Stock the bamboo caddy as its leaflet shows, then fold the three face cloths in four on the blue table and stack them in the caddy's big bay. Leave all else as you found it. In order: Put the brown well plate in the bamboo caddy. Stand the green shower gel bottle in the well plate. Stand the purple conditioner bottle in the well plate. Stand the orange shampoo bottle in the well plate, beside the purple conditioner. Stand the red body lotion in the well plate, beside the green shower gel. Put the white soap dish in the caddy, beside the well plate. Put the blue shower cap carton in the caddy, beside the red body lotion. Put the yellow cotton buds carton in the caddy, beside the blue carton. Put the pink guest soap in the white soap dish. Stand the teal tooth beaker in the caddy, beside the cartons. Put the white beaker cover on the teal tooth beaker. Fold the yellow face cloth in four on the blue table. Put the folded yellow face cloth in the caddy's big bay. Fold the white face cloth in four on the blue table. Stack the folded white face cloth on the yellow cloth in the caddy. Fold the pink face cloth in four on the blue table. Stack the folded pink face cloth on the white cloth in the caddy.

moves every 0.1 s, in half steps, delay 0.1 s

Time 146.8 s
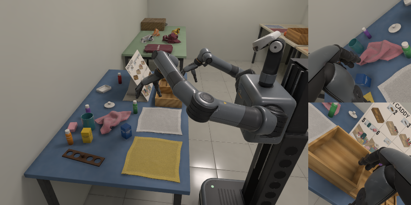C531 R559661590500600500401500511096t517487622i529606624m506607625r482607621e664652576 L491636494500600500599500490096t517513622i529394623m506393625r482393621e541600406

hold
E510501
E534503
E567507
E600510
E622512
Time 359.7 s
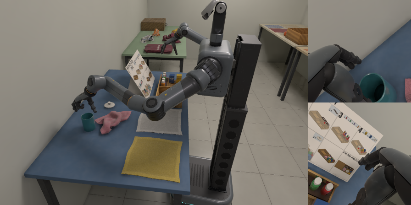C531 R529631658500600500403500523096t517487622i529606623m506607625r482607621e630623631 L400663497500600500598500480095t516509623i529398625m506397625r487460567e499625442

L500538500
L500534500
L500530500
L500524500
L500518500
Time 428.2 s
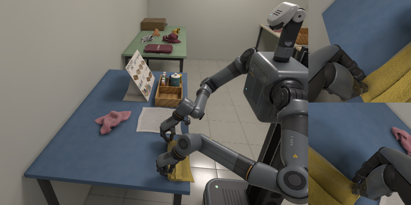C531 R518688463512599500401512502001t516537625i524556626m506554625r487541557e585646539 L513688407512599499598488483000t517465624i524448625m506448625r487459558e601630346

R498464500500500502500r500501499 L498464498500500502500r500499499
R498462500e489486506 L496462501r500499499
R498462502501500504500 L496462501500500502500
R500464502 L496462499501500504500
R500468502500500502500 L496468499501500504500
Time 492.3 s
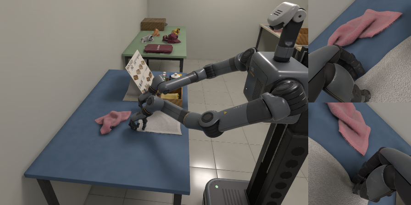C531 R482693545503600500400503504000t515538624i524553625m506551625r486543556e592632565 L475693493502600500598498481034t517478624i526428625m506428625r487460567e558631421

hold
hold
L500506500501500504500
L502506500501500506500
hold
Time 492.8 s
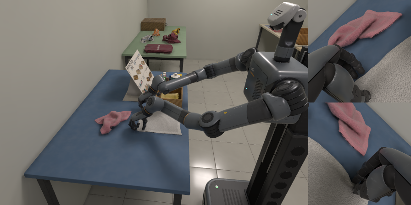C531 R482693545503600500400503504000t515538624i524553625m506551625r486543556e592632565 L475693493500600500598500480035t516479624i526428625m506428625r487460567e558631421

L500506498500500502500
hold
hold
L502508498t501497500i500503500m500503500
L504508497t500495500i499506500m500505500
L506508497t500495500m500505500
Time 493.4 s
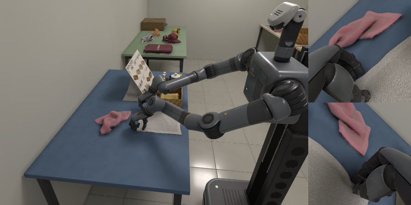C531 R482693545503600500400503504000t515538624i524553625m506551625r486543556e592632565 L475693493499600500598501480033t517478623i526428625m506428625r487460567e559632419

L506508497t500496500i499506500m500505500
L506508497t501496500i499506500m500505500
L506508497i499506500m500505500
L506506497t500497500i499506500m500505500
L506506499t500497501i499507500m500505500
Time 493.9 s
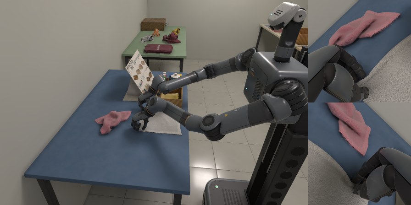C531 R482693545503600500400503504000t515538624i524553625m506551625r486543556e592632565 L477693492499600500598501480018t517471623i525437625m506437625r487460567e559633417

L506508499t500497501i499507500m500505500
L506508497t500497500i499508499m500505500
L504508497t501495500i499508499m500505500
L502508498i499507499m500506500
Lt500496500i499506498m500506499
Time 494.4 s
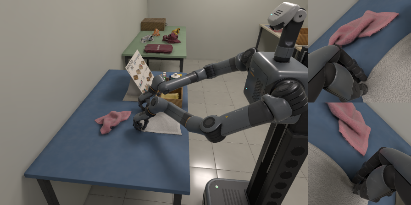C531 R482693545503600500400503504000t515538624i524553625m506551625r486543556e592632565 L479693492499600501598501480004t516466623i524446626m506444625r487460567e559634416

Lt500494499m500506499
Lt501494498m500503498
Lt502484495i499510497m500508496r500500498
Lt503474490i499515494m500512493r500500497
Lt504471488i499517493m500513493r500500497
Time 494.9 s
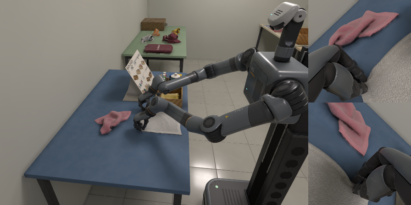C531 R482693545503600500400503504000t515538624i524553625m506551625r486543556e592633565 L479693492499600501598501480000t516464624i524449625m506449625r487460566e559634416

R502506502 L500506498r500500497
R504496501500500502500 L504496497m500513493r500500497
R508484501 L508484497i499517493r500500497
R512470500501502504500 L510474496r500500497
R514462500501500506500 L512464498500500502500t504472488m500512493r500500497e493492479
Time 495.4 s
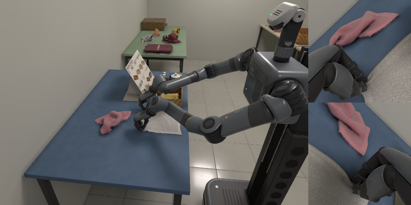C531 R483691545503600500400503504000t515538624i524553625m506551625r486543556e593632566 L480691492499600501598501480000t516462624i524450625m506450624r487460561e559634414

R514462500 L512462498m500512493
R512466500501500504500e513486518 L512466498r500499498
R506480501 L506480497
L502494500500500500500r500499499
Lr500499499
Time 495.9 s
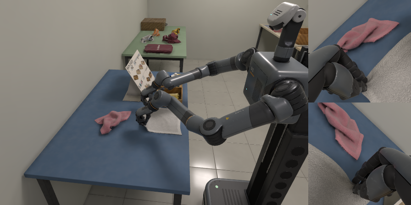C531 R486683545498600500400498504000t515538624i524553625m506551625r486543556e597630571 L482683491498600501598502480000t516462624i524451624m506451624r487459558e558632410

Lr500499499
R502496500 L502498498r500499499
R514482498499500506500 L512482496501500506500
R526466496500500512500 L523468494502500512500
R538458494501500516500 L535460492503500516500
